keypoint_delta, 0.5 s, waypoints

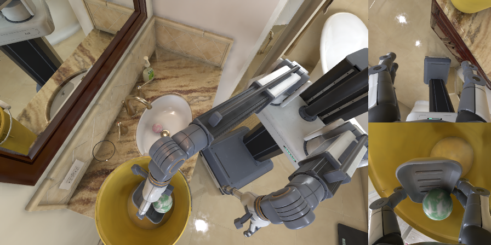R -54 597 -1, -21 90 -38, 43 44 79, 76, tips 0 -47 145, 12 44 146, -12 48 147. L 235 627 -25, -12 99 -6, -46 0 89, 126, tips 0 75 145, 12 -74 147, -12 -74 147. Camera 1736, 8 90 42, 100 -9 0

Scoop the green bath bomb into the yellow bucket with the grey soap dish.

R496570477466516557429480553t500526498i500476497m500475497 L500500500
